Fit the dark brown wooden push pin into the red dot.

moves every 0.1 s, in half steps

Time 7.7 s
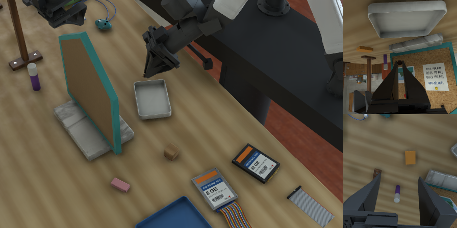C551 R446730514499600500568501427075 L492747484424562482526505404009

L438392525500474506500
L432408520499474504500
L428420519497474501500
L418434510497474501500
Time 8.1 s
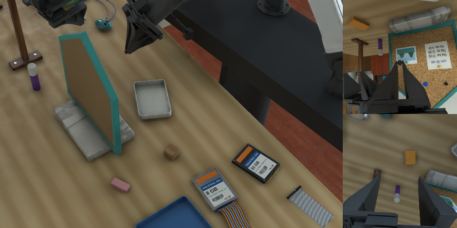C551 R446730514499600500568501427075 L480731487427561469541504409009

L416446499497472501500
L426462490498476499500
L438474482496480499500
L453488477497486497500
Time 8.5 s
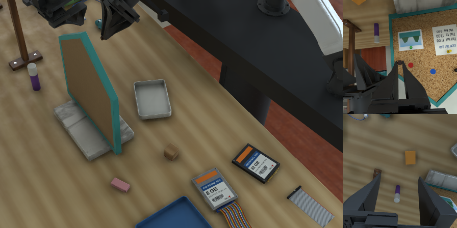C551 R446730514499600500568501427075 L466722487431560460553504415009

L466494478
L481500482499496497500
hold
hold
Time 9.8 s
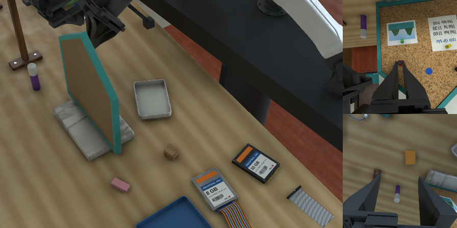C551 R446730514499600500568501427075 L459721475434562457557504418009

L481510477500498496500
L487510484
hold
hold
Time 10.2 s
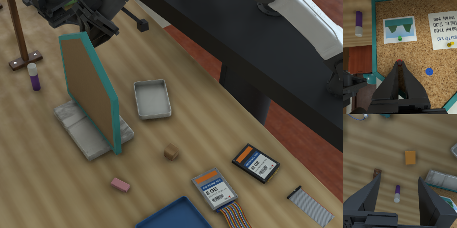C551 R446730514499600500568501427075 L457721472435562457558504419009

hold
L496510499502502494500
L494510500
L493508497
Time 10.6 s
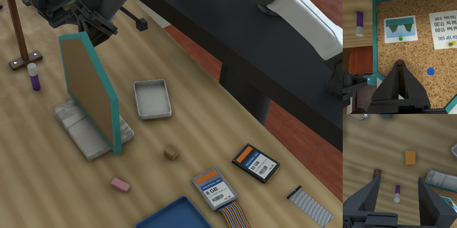C551 R446730514499600500568501427075 L456721472435563458557504418009

L494510493
L497510492500502496500
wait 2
L498500495500500500500
L500496496501500503500
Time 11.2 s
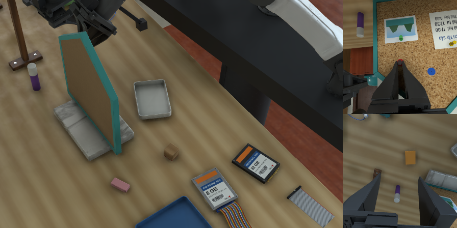C551 R446730514499600500568501427075 L456721472435564458557504418009

L498502495500502500500
L497508492499502497500
L495506496
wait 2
L491500490499498502500
L485496483500496506500
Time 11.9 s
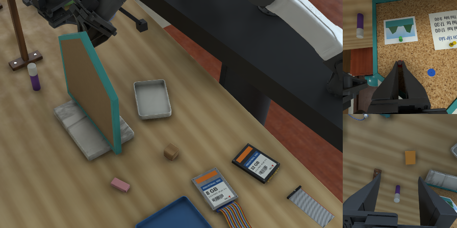C551 R446730515499600500568501427075 L456722472435564458556503418009

L482494480499494508500
L477492476499492508500
L474488472498492510500
L473484470499490513500
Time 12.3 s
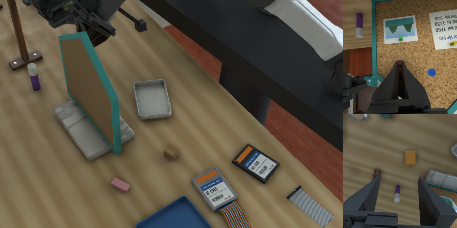C551 R446730514499600500568501427075 L455722471435564458557503418009

L471482469
L468482466499490514500
L467478463
L465476462498490516500
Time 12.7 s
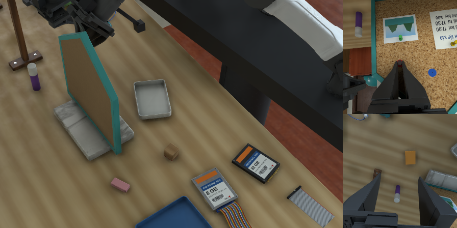C551 R446730514499600500568501427075 L454721471436564457558504418009

hold
L471476465
hold
hold
L484490487499496508500
L496500505499502502500
L505508515501506498500
L510512519500506494500
L510514517
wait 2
L504508506501502498500
L500502500500500500521
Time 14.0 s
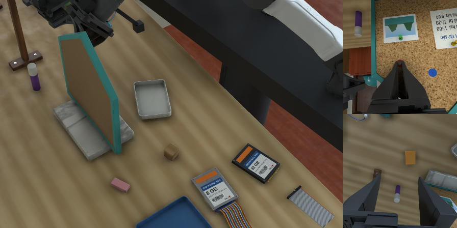C551 R446730514499600500568501427075 L454721472435563458557504418009

L500502500
hold
L499500502
hold
L506498507
L516498513500502500509
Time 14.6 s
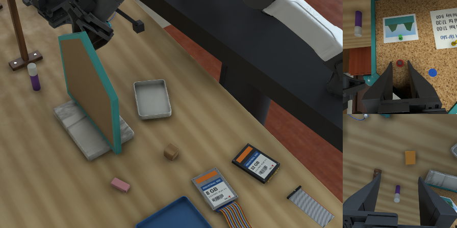C551 R446730514499600500568501427075 L454721472435563458557504418030

L535496525
L552488538501500503513
L563472551
L566462555
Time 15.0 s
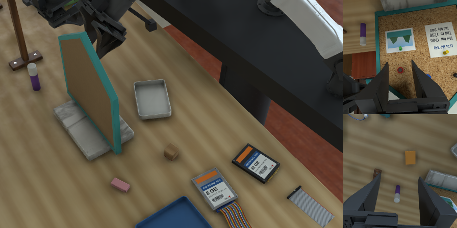C551 R446730514499600500568501427075 L463724478436565459556502417045

L555462546
L536470528
L519482512
L509488506
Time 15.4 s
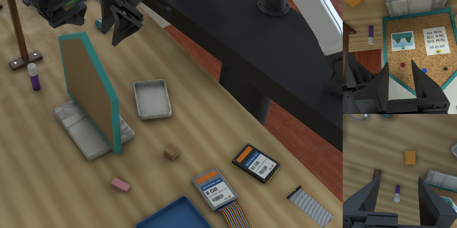C551 R446730514499600500568501427075 L471720484435564459556503417045

hold
hold
hold
hold
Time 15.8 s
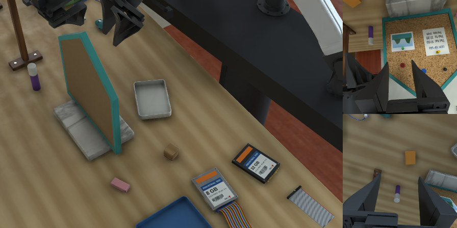C551 R446730514499600500568501427075 L471721484435564459556503417045

hold
hold
hold
hold
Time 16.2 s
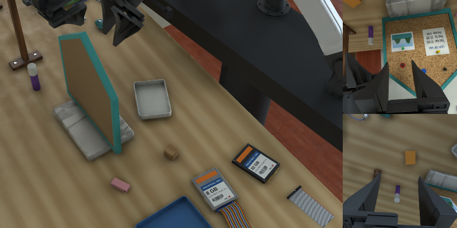C551 R446730514499600500568501427075 L471721484435564459556503417045

done
